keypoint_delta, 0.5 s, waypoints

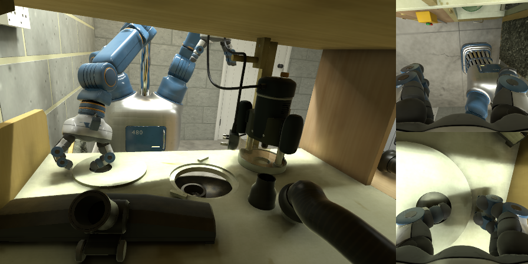R -248 267 488, -2 88 -47, -88 -24 -42, 36, tips 0 -28 106, 16 30 110, -15 30 109. L 55 3 852, 0 100 0, -96 0 -27, 115, tips 0 72 116, 15 -71 117, -15 -71 117. Camera 306, 3 31 95, 100 -9 0

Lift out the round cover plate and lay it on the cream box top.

R501501500514503508486495494t500487502i499503500m500504500 L500500500
